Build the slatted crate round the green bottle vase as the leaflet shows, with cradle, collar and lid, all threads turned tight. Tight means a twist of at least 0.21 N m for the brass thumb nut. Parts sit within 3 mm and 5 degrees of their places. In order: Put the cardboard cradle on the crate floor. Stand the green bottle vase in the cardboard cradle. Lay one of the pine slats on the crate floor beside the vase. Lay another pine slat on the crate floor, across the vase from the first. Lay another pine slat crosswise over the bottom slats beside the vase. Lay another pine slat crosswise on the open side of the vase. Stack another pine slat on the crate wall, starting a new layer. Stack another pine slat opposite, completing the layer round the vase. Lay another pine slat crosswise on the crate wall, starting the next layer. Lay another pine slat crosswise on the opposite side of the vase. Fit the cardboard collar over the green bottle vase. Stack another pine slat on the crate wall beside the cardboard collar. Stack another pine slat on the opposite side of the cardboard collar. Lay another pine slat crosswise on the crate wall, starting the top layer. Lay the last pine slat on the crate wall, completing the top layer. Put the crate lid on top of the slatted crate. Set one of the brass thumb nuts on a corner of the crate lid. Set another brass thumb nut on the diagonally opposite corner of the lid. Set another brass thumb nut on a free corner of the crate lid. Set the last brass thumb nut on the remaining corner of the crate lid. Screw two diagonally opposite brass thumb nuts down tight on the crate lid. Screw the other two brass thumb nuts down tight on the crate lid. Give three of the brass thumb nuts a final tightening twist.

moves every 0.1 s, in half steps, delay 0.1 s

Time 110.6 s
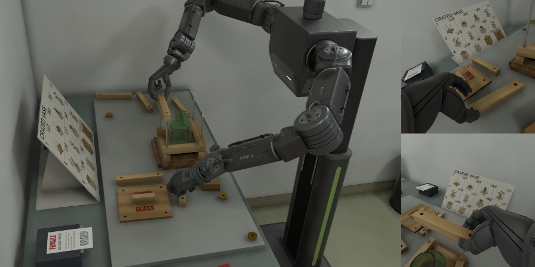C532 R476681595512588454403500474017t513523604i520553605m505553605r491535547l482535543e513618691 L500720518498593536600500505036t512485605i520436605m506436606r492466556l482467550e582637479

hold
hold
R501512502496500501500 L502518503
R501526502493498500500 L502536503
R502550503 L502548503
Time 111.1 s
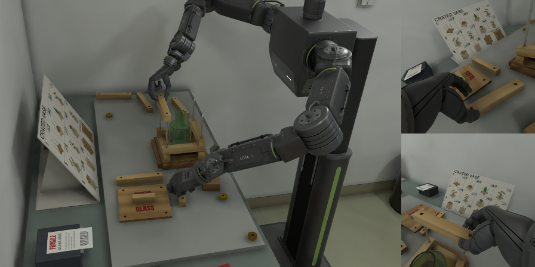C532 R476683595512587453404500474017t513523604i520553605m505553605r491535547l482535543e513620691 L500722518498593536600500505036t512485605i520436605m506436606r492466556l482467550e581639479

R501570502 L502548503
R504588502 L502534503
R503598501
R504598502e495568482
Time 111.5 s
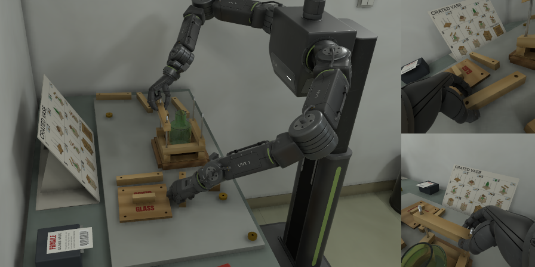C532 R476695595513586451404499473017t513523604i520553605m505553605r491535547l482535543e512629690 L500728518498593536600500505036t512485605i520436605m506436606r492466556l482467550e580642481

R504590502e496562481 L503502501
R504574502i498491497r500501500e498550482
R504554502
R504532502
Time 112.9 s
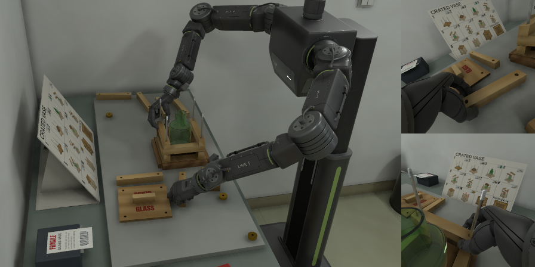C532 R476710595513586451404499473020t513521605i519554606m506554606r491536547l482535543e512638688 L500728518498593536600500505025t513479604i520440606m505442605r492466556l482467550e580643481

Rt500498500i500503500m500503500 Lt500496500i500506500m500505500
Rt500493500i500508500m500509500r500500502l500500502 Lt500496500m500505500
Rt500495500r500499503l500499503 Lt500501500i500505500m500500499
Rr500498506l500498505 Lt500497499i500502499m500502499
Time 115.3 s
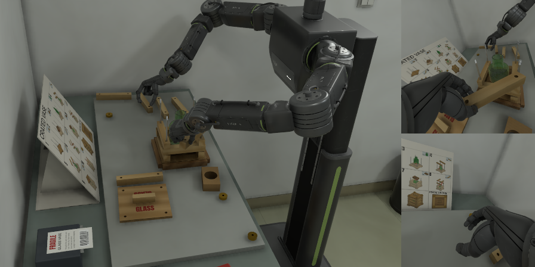C532 R457708637477589461409495541036t513515605i519563606m506564606r492534555l482533550e523637704 L501686542520593532585500447017t513476604i520447605m505447605r492465547l482465543e573626481

R460518583508552502500 L501454540502528499500
R462518582507552500500 L501468526502518499500
R462518582507552500500
R462518582507552500500 L502492506502504499500
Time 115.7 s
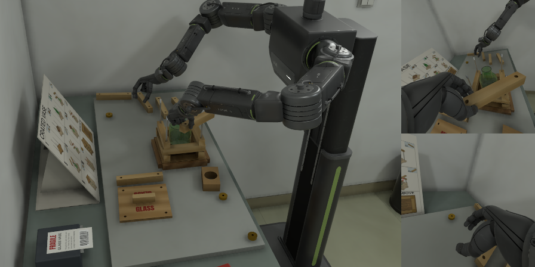C532 R450711651467590472424493565036t513515605i519563606m506564606r492534555l482533550e522638702 L501678549525592529576499435017t513476604i520447605m505447605r492465547l482465543e569624483

R462518582507552500500
R460518583506552498500
R460518583506552498500
R459518582506552498500e476516461 L503498501
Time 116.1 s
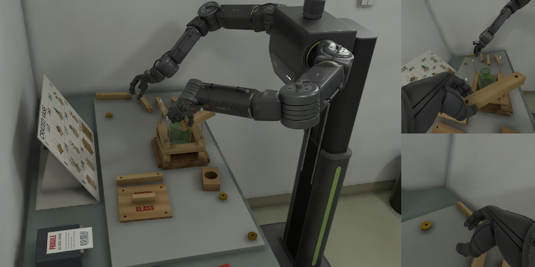C532 R443714664462591484444491583036t513515605i519563606m506564606r492534555l482533550e520641699 L500678549526592529575499434017t513476604i520447605m505447605r492465547l482465543e569624483

R459518582508552497500e474516455
R459518582508552497500e471518447
R459516579505550497500e466522441
R464514571505546497500
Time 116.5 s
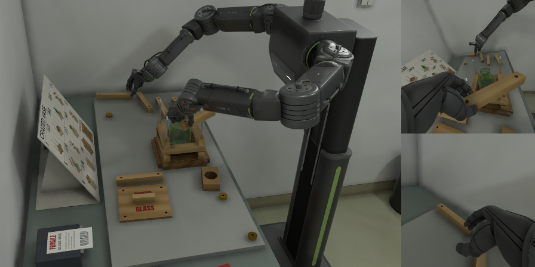C532 R437717678461592498469489594036t513515605i519563606m506564606r492534555l482533550e516644692 L500678549526592529575499434017t513476604i520447605m505447605r492465547l482465543e569624483

R470512559503538498500
R481508542503528498500
hold
hold
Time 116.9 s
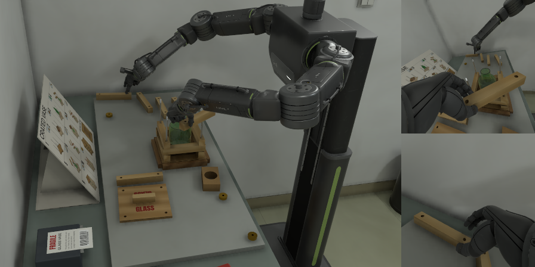C532 R432720687463593507488487599036t513515605i519563606m506564606r492534555l482533550e513647685 L500678549526592529576499434017t513476604i520447605m505447605r492465547l482465543e569624483

hold
hold
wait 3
R502496499
hold
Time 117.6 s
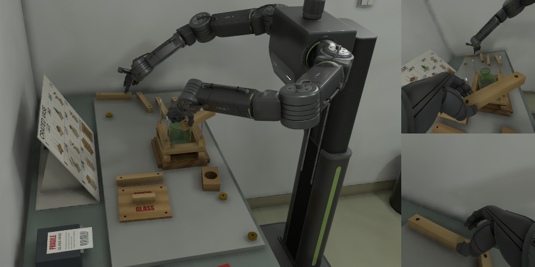C532 R431720688463593509490487599036t513515605i519563606m506564606r492534555l482533550e513647684 L500678549526592529575499434017t513476604i520447605m505447605r492465547l482465543e569624483

hold
R502498499 L497498507501508502500
L490496517501514502500
L479492529501526502500
L469490540501536502500
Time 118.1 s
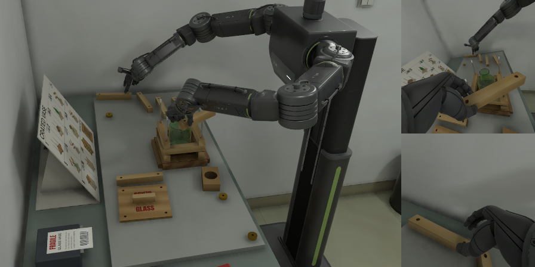C532 R431720688463593509490487599036t513515605i519563606m506564606r492534555l482533550e513647684 L499677551527592528571500430017t513476604i520447605m505447605r492465547l482465543e566625485

L463488549501542502500
L461488556501546502500
L460486559501548502500
L460486559502548503500e416506582
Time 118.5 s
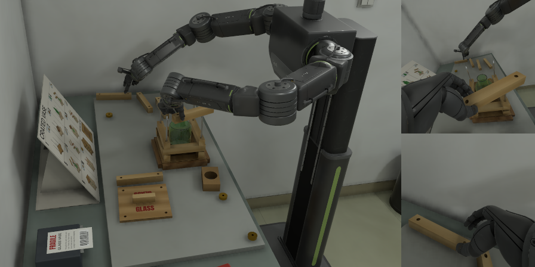C532 R431720688463593509490487599036t513515605i519563606m506564606r492534555l482533550e513647684 L493676558533592521553501415017t513476604i520447605m505447605r492465547l482465543e554627494

L461486556502548503500
L464488554502546503500
L473504543501536502500
L483520529501524502500
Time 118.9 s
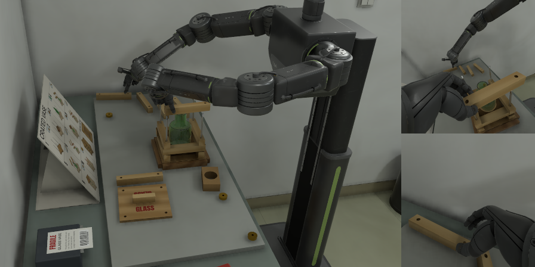C532 R431720688463593508490487599036t513515605i519563606m506564606r492534555l482533550e513647685 L487675567536592514530502405017t513476604i520447605m505447605r492465547l482465543e543628507

L493522515
L499516506500506500500
hold
hold
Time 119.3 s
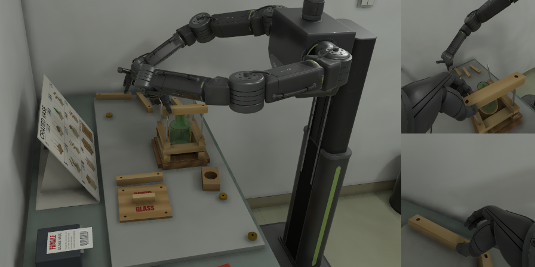C532 R431720688463593509490487599036t513515605i519563606m506564606r492534555l482533550e513647685 L485678569537592512525502403017t513476604i520447605m505447605r492465547l482465543e541630511

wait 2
L503498498
hold
L504498495
hold
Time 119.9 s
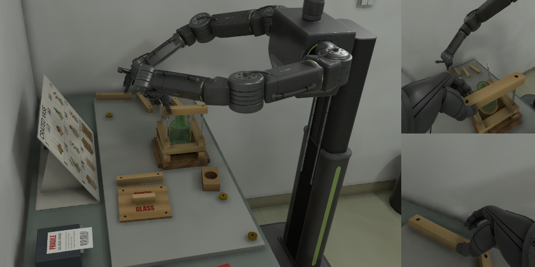C532 R431720688463593509490487599036t513515605i519563606m506564606r492534555l482533550e513647685 L485678569537592512525502403017t513476604i520447605m505447605r492465547l482465543e540630511

hold
Lm500510496r499499500
hold
hold
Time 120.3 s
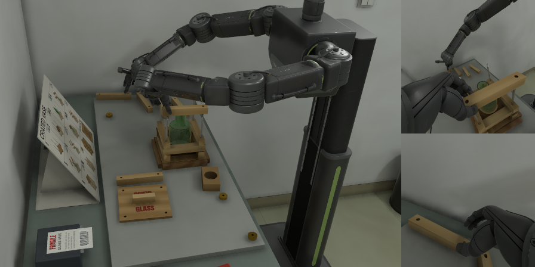C532 R431720688463593509490487599036t513515605i519563606m506564606r492534555l482533550e513647685 L485678568537592512525502403017t513476604i520447605m506447605r491464547l482465543e541630511

L504498499497500499500
L506498501
L506502501496500498500
L506510501
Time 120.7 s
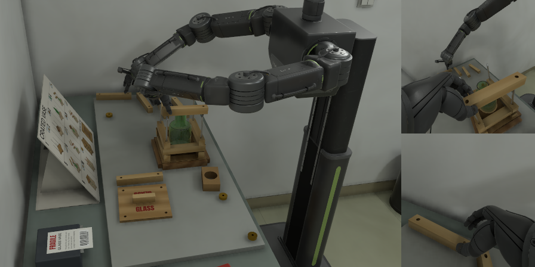C532 R431720688463593509490487599036t513515605i519563606m506564606r492534555l482533550e513647685 L486678568537592510525501403017t513476604i520447605m506447605r491464547l482465543e540630511

L504518499
L504524499
L503518498
hold
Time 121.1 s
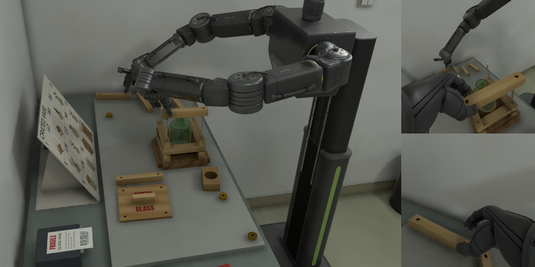C532 R431720688463593509490487599036t513515605i519563606m506564606r492534555l482533550e513647685 L486681568538592510525500403017t513476604i520447605m506447605r491464547l482465543e540632512

hold
hold
hold
R503514498 L502514499
R503532498 L502530499
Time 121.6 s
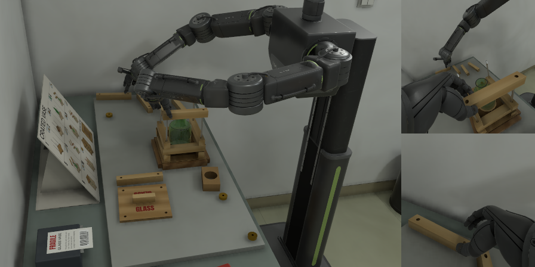C532 R431720688463593509490487599036t513515605i519563606m506564606r492534555l482533550e513647685 L486682568538592510525500403017t513476604i520447605m506447605r491464547l482465543e540632512

R503546498 L502556499499500498500
R503546498 L502576499
R503532498 L503590501e494548526
L503592501e495548528
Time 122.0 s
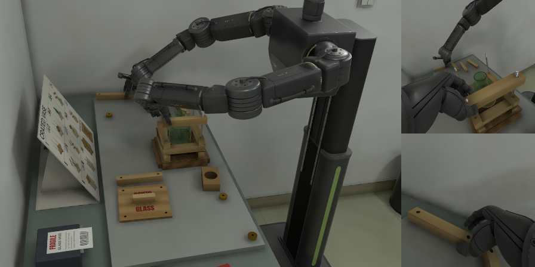C532 R431727688463593508490487599036t513515605i519563606m506564606r492534555l482533550e512652681 L485692568539592509525499403017t513476604i520447605m506447605r491464547l482465543e539638514

R504504499501500502500 L504578499500500500500e492538527
L504560499e497536524
R504498499 L504536499e495522518
hold
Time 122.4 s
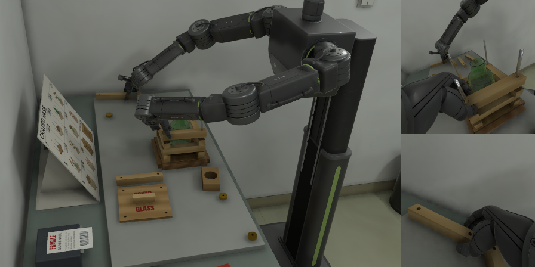C532 R431728688463592509490487599036t513515605i519563606m506564606r492534555l482533550e513653681 L485703569539591509525500403017t513476604i520447605m506447605r491464547l482465543e539643517

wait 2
L503500498
hold
Rt500503500i501497500m500496500 Lt501487496i499506498m499507497
Rt500505500i501494500m500494500 L503500498502500499500t500495499i500502499m500503499
